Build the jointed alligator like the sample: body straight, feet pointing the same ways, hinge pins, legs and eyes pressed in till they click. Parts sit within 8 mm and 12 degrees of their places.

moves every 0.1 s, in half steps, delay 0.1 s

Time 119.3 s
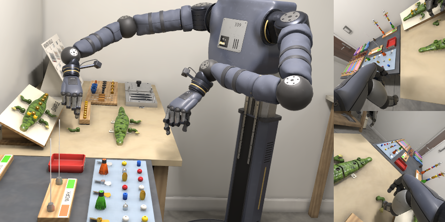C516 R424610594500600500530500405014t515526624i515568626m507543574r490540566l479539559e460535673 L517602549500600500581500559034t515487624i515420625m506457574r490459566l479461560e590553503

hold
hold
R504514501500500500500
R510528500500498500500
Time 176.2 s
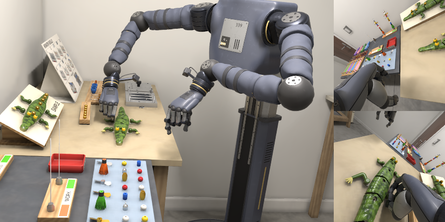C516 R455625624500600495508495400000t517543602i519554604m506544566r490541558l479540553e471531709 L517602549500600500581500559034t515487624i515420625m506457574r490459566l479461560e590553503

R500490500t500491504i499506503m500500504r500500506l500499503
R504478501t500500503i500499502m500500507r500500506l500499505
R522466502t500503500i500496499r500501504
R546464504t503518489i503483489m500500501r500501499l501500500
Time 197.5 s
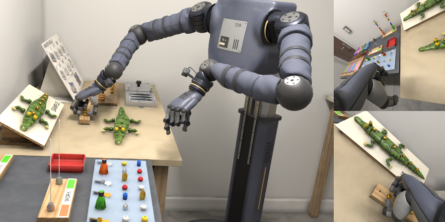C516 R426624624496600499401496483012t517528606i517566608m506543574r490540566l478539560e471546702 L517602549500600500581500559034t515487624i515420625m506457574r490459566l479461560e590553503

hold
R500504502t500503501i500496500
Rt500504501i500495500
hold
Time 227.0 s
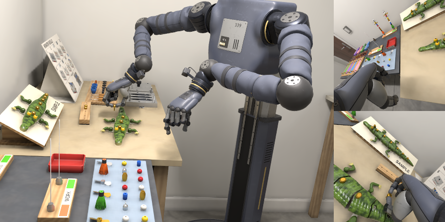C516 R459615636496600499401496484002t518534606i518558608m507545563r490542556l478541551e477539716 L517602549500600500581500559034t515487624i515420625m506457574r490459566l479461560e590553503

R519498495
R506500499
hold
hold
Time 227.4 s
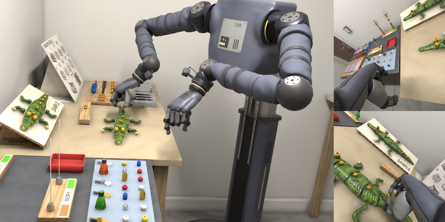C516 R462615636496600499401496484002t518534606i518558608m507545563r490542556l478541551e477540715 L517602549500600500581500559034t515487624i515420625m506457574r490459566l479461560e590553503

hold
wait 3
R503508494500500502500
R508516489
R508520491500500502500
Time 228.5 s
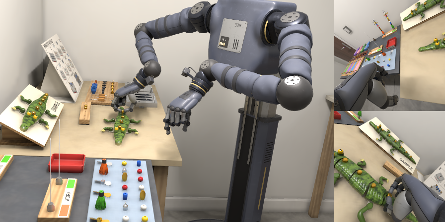C516 R463620634495600499401495484002t518534606i518558608m507545563r490542556l478541551e477544713 L517602549500600500581500559034t515487624i515420625m506457574r490459566l479461560e590553503

hold
hold
R500504502t500511495i502488493m500500501
R502508502t501518490i504481488r500500501l501500501
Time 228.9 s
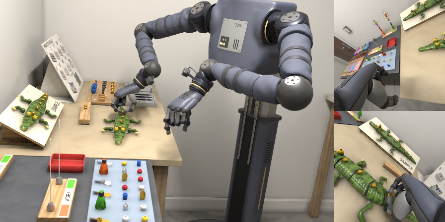C516 R463620634495600499401495484002t518534606i518558608m507545563r490542556l478541551e477544713 L517602549500600500581500559034t515487624i515420625m506457574r490459566l479461560e590553503

R502510502t502520487i505479485r500501500
R502510502t503521487i505478485l500501500
R502510502m500500499
hold
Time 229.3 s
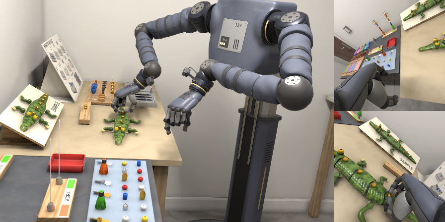C516 R464620634494600499401494484002t516534606i518558608m507545564r490543557l478542551e477544713 L517602549500600500581500559034t515487624i515420625m506457574r490459566l479461560e590553503

hold
R502512502t505528479i507472477
R502514502t505530477i507471475
R502516502
R502516502i508470474r499500499
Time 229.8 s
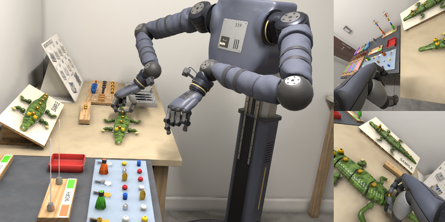C516 R464621634494600499401494484001t516536605i518559608m507545563r490543557l478542551e477544713 L517602549500600500581500559034t515487624i515420625m506457574r490459566l479461560e590553503

hold
R502514502
Rt506528479
hold
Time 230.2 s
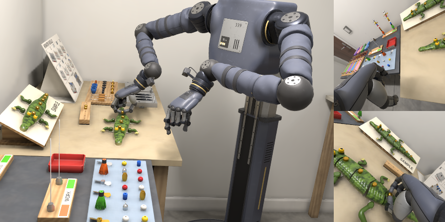C516 R464621634494600499401494484001t516537605i518560608m507545563r489543556l478542551e477544713 L517602549500600500581500559034t515487624i515420625m506457574r490459566l479461560e590553503

hold
hold
R501516504
hold
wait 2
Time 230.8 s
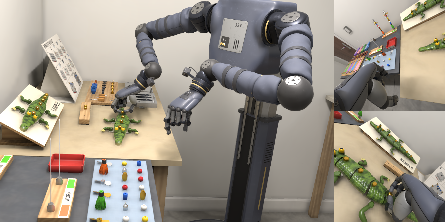C516 R464621634494600499401494484001t516537604i518561607m507545563r489543556l478542551e477544713 L517602549500600500581500559034t515487624i515420625m506457574r490459566l479461560e590553503

R498508502t506527480i508468473
R498500500
R498500500
hold
R498500500
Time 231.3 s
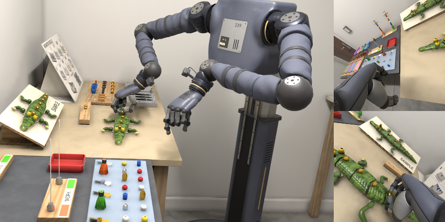C516 R464621634495600499401495484000t516537605i518560608m507545563r489543556l478542551e477544713 L517602549500600500581500559034t515487624i515420625m506457574r490459566l479461560e590553503

Rt505521486i506473482
Rt502508496i502489495
Rt500499500i500501500
Rt500499499i500503499
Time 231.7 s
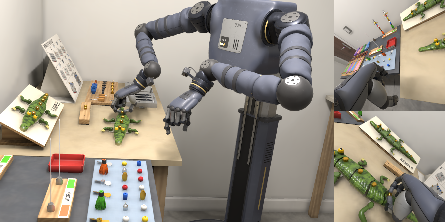C516 R463621634495600499401495484001t516536606i518559608m507545563r489543556l478542551e477544713 L517602549500600500581500559034t515487624i515420625m506457574r490459566l479461560e590553503

Rt500497499i499505499
Rt500496501i499505500
Rt500494501i499504500m500499505r500498503l501498503
Rt501495501i500501500m500499506r501497504l500499503
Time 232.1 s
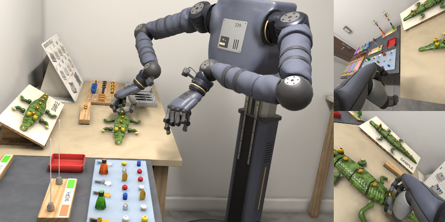C516 R464621634495600499401495484007t516533605i518565607m507545563r489543556l478542551e477544713 L517602549500600500581500559034t515487624i515420625m506457574r490459566l479461560e590553503

Rm500500507r500499505l500499504
R502496500m500500506r500499503
R504492501m500500505l501498504
R502484500r500500502
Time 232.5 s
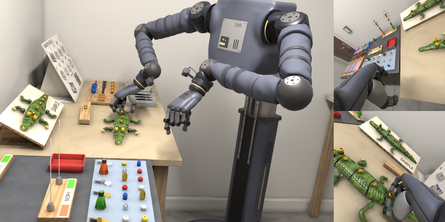C516 R464621634495600499401495484011t517529606i518565607m507544570r490541561l478541555e477544713 L517602549500600500581500559034t515487624i515420625m506457574r490459566l479461560e590553503

R500482500r500500502l501499503
R498486502m499500501r500500502
R498492502r500500502
R498496502r500500502
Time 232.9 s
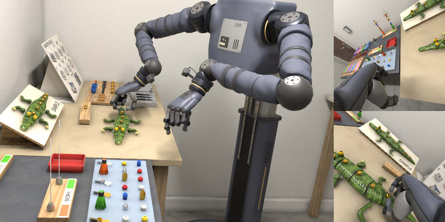C516 R464618634495600499401495484011t517529606i518565607m507544574r490540563l478539559e477543714 L517602549500600500581500559034t515487624i515420625m506457574r490459566l479461560e590553503

Rr500500502
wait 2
Rt500504501i500496501
hold
Ri500495500
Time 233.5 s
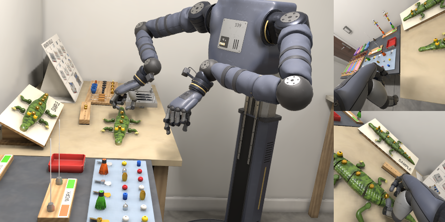C516 R463617634495600499401495484008t517530606i518563608m506544574r490540566l479539559e477542714 L517602549500600500581500559034t515487624i515420625m506457574r490459566l479461560e590553503

Rt500503500i500494500
Ri501494500
Ri501494500
Rt501502499i501494499
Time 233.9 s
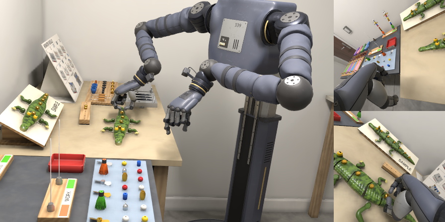C516 R463617634495600499401495484001t517534607i519557609m506544574r490540566l479539559e477542714 L517602549500600500581500559034t515487624i515420625m506457574r490459566l479461560e590553503

Rt500503500i500494499
Rt500503500
Rt500503500i500498500
R498500500t500503500
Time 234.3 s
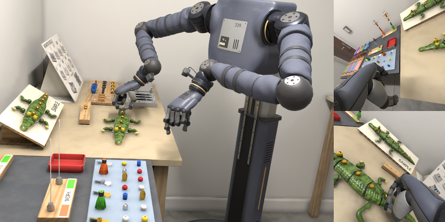C516 R463617634495600499401495484000t517537607i519552608m506544574r490540566l479539559e477542714 L517602549500600500581500559034t515487624i515420625m506457574r490459566l479461560e590553503

R498502500500500498500t500504500
R498506500t500505500
R498510500t501503498i501496498
R500512500t501506496i502492496m500500497r500500497l501500497
